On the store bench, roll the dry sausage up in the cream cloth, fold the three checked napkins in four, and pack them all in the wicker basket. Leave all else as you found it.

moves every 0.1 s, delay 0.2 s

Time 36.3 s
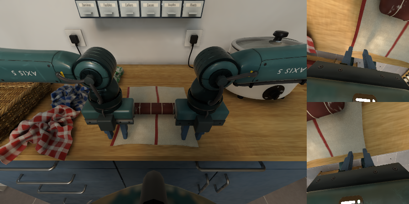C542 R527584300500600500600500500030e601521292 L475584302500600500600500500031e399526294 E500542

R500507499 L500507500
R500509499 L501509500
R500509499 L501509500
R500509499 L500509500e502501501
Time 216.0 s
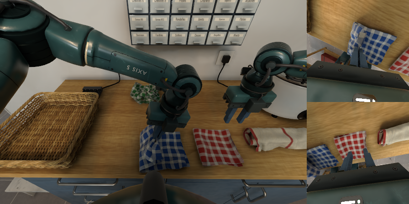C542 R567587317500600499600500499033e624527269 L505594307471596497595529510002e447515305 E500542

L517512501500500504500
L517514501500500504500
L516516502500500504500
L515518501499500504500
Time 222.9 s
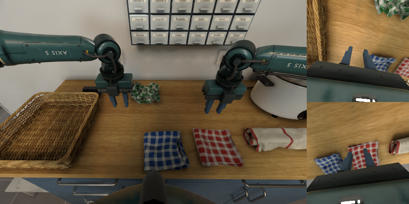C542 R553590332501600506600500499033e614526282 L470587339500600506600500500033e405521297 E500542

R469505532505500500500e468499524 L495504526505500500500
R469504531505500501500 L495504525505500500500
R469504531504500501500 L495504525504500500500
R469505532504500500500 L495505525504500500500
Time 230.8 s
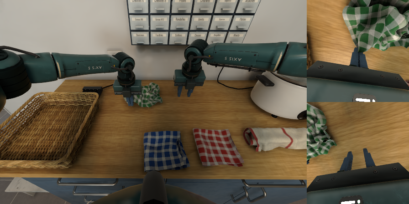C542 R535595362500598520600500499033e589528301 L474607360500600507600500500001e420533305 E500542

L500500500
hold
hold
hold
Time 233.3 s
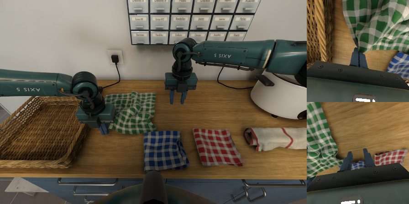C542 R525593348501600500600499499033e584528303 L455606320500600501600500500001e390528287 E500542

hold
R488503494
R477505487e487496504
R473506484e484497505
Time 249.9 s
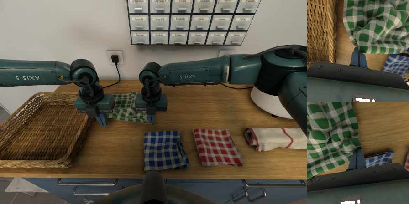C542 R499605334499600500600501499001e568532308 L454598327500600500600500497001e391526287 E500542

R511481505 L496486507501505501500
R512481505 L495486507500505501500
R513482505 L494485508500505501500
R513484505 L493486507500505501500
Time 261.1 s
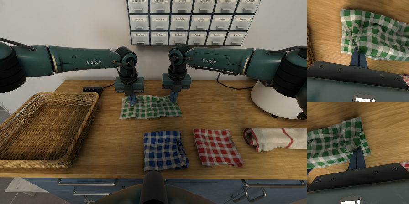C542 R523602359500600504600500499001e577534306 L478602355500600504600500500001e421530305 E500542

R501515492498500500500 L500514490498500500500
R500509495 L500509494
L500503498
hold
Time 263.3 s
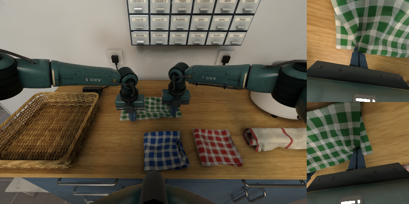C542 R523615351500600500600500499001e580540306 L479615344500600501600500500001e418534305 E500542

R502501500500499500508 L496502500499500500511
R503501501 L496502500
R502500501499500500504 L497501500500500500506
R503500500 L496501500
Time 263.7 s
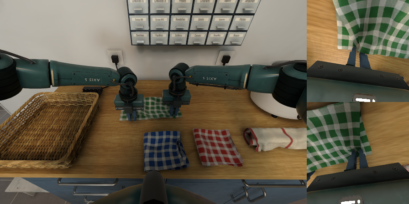C542 R524615351500600500600500500009e580541305 L478615344500600500600500500012e417534305 E500542

R502500500500500500505 L496502500500500500507
R502500500 L496501500
R502500500500500500504 L497501499500500500506
R502500501 L497502500
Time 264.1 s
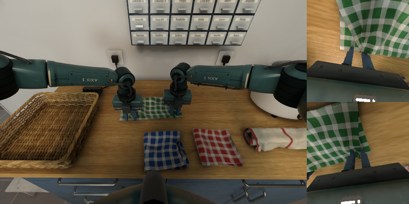C542 R525615351500600500600500500018e581541305 L476615344500600500600500500025e416534304 E500542

R502500500500500500504 L497501500500500500506
R502500500 L496501500
R502500500500500500505 L496502500499500500506
R503500500 L496501500
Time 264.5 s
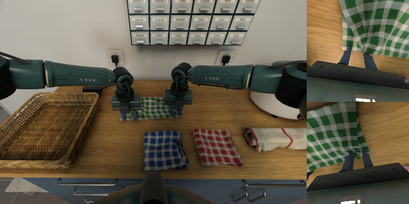C542 R526615351500600500600500500026e582541305 L475615344500600501600500500037e415534304 E500542

R503500500500500500504 L497501499500500500507
R503500501 L496501499
L497501500
R501500500
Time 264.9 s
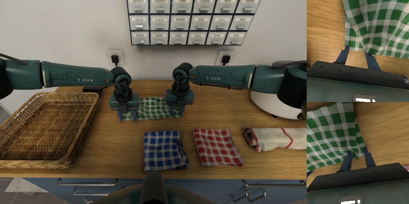C542 R527615351500600500600500500035e583540305 L473615343500600500600500500050e413534303 E500542

hold
L499501500
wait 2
R500495500 L500495500
R500488500 L499489500
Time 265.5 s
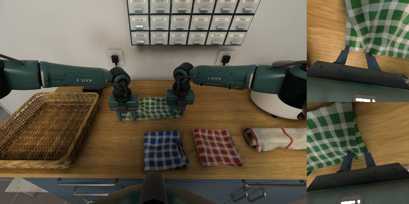C542 R528615351500600500600500499035e583540304 L472615343500600500600500500050e413534303 E500542

R501484501 L498485502
R503484502 L497484503500500500496
R507483505e503487498 L494483507
R510482507e503487498 L490482510500500500494
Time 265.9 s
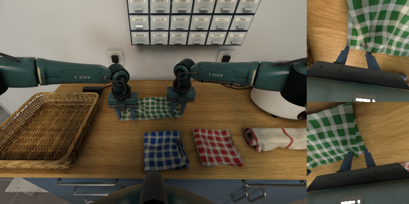C542 R528610351500600500600500500035e584538304 L471610344500600500600500500050e412532302 E500542

R513480508e506492497 L487480512
R514479509e506494497 L486479513
R515479510e503490498 L486479514
R513481510e502491498 L486481513
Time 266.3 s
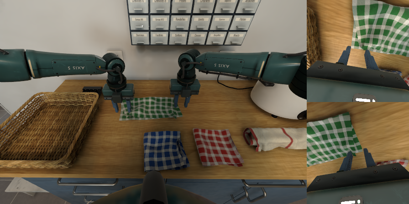C542 R532603354500600500600500500035e586534303 L468603348500600500600500500042e410529301 E500542

R508488506 L491488508
L497496503500500500497
hold
hold
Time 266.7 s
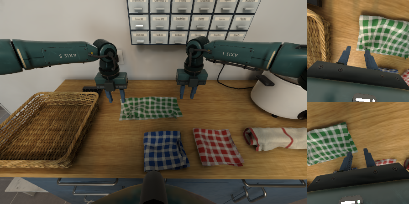C542 R537595357500600500600500500035e587530302 L462595353500600500600500500042e409526300 E500542

hold
hold
R496505499500500500493 L503505500500500500492
R492510497500500500486 L506510500500500500485
R490512497 L506512500
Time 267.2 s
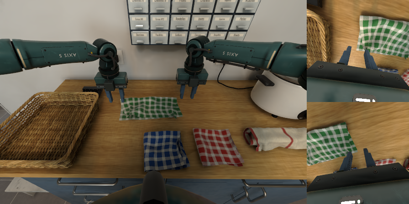C542 R537595357500600500600500499035e587530302 L462595353500600500600500500039e409526300 E500542

R490511497500500500493 L506511500500500500491
R490511497 L506512500
R491512496500500500495 L506512500500500500493
R491512496 L506511500
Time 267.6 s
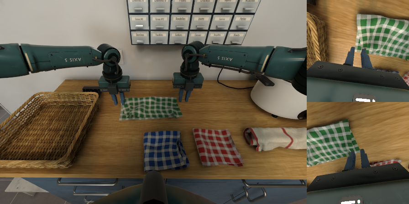C542 R533599356500600500600500499014e585532303 L465599353500600500600500500016e411529301 E500542

R490511497500500500492 L507511500500500500492
R490511497 L507511500
R491512497 L506511500
R494512498 L505511500
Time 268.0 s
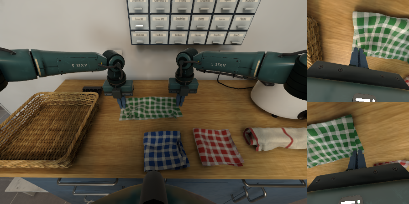C542 R529604355500600500600500499000e582535304 L468605353500600500600500500000e413531303 E500542

R496511500 L503511500e504503502
R497512500 L502511501e504503502
R497511500 L502511501e504504502
R499508500 L502508500
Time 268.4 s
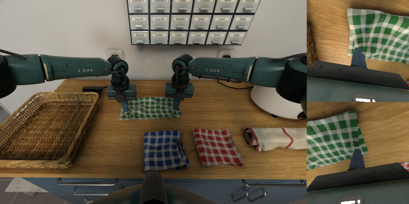C542 R526609354500600500600500499000e580537305 L470610353500600500600500500000e415534304 E500542

R500505500 L501505500
R501504500 L500503500
R501503500 L499503500
R500503500 L499504500
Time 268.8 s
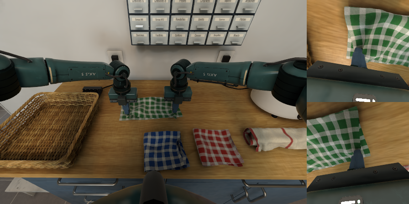C542 R525613354500600499600500499000e579539306 L470613353500600500600500500000e416535304 E500542

R500503500 L500504500
L500502500
R500501500
hold
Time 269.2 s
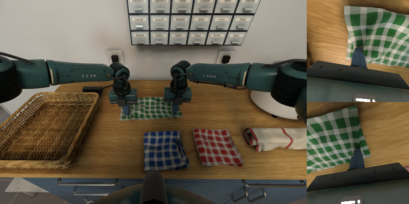C542 R526615354500600499600500499000e579540306 L470615353500600500600500500000e416536304 E500542

hold
R502500500 L498500499
R504500501 L496500498
R505500501 L495501498
R505500500 L495501499
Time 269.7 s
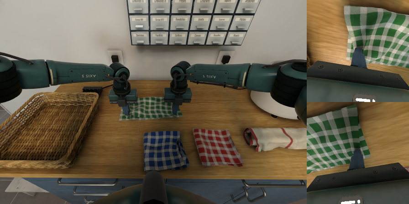C542 R526615354500600499600500499000e580540306 L470615353500600500600500500000e416536304 E500542

R505500500 L495501499
R505500501 L495501498
R505500500 L495501498
R505500500 L495501498
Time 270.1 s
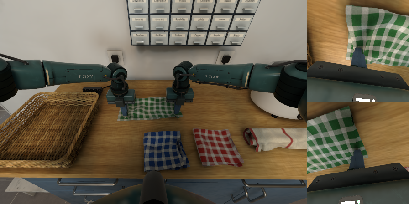C542 R528615354500600500600500499000e581540305 L468615352500600500600500500000e414536304 E500542

R504500500 L495501498
R504500500 L495501498
R505500500 L495501498
R505499501 L495500498
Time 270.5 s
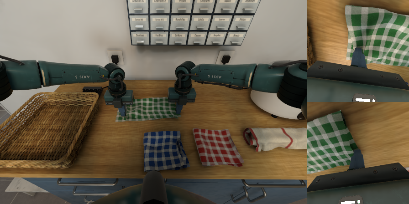C542 R530615354500600500600500499000e583540305 L466615351500600500600500500000e412536303 E500542

R503496501 L497497499
R501493500 L498494500
R500491499 L500492500
R502491500500500500510 L500491501500500500511
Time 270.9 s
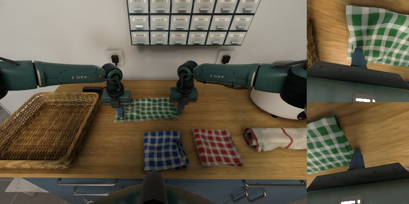C542 R532614354500600500600500499000e584539304 L464614350500600500600500500000e410535302 E500542

R508488500500500500508 L500491505
R514483499500500500510 L500491509500500500519
R516481498 L501491511
R517482498500500500507 L501491512500500500513
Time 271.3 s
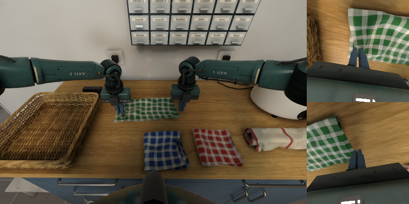C542 R534610354500600500600500499006e586538303 L464611351500600500600500500011e410534302 E500542

R517481498 L501492512
R518482498500500500505 L501492511500500500513
R517482498 L501491511
R516483498 L501492510
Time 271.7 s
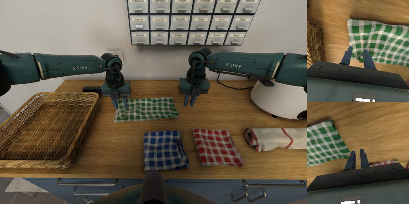C542 R541602353500600500600500500014e592534300 L464607356500600500600500500033e413533303 E500542

R510489499 L500495506
hold
hold
hold
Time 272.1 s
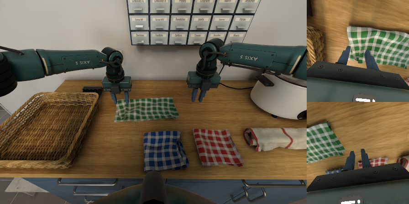C542 R547595353500600500600500499019e597531297 L464604360500600500600500500044e416533304 E500542

L502504495501500500494
L503507490500500500488
L504508488
L504508488500500500494
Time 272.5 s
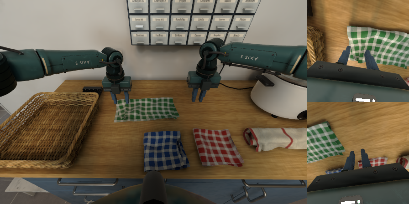C542 R547595352500600500600500499019e597531297 L465604359500600500600500500039e415532304 E500542

L504508488
L504508488500500500494
L505508488
L504508489
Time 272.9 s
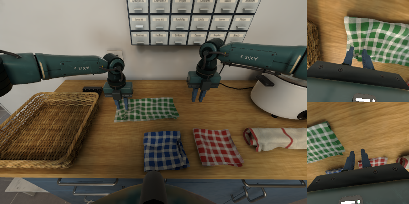C542 R547595352500600500600500499019e597531297 L467608353500600500600500500021e413533303 E500542

L502507493
L501507497e501498500
L500507499e502500501
L500506500
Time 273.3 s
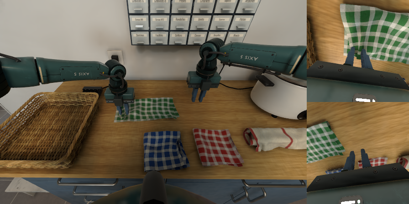C542 R547595352500600500600500499019e597531297 L468611350500600500600500500020e412534303 E500542

L500506500
L500506500
L500504499
L500502499500500500504
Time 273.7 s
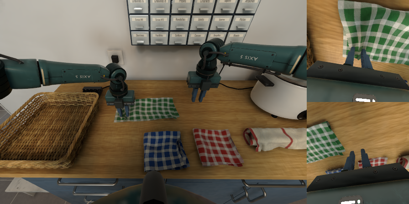C542 R547595352500600500600500499019e597531297 L468614349500600500600500500020e413535303 E500542

L499502500
L498501500500500500504
L497501499
L497501499500500500503
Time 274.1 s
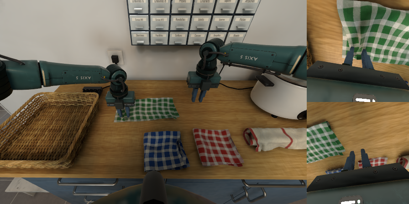C542 R547595353500600500600500499019e597531297 L468615349500600500600500500023e413535303 E500542

L497501500
L498501500500500501504
L498501500
L498501500500500500504
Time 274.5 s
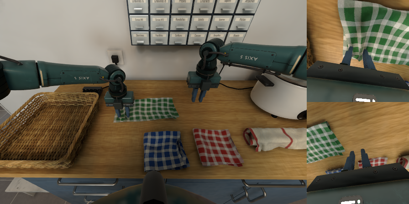C542 R547595352500600500600500499019e597531297 L467615349500600500600500500034e412535302 E500542

L497501500
L497501499500500500504
hold
L498501500499500500504
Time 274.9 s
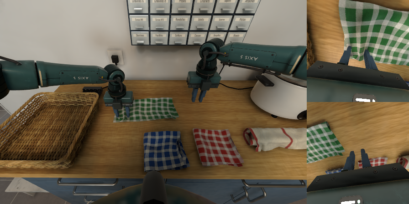C542 R547595352500600500600500499019e597531297 L466615349500600501600500500042e411535302 E500542

L497501500
L497501500500500500500
L498498500
L499494500
